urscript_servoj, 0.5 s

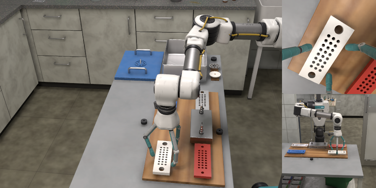R joints 103 3 -99 82 98 -83 -93, 603 136 39, 0 0 -100, -99 15 0, 85, tips 0 -49 199, 42 24 199, -42 24 199. Torso joints 283. Camera 659 1005 889, 2 -83 -56, -100 0 -4
servoj([1.7890, 0.0448, -1.7302, 1.4321, 1.7137, -1.4427, -1.6247])
rq_move(132)
set_thumb([0.000, -0.049, 0.199])
set_index([0.042, 0.024, 0.199])
set_middle([-0.042, 0.024, 0.199])
set_torso([0.283])

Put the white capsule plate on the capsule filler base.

servoj([1.7772, 0.0486, -1.7340, 1.4344, 1.7044, -1.4317, -1.6253])
rq_move(146)
set_thumb([0.000, -0.047, 0.199])
set_index([0.034, 0.020, 0.199])
set_middle([-0.039, 0.023, 0.200])
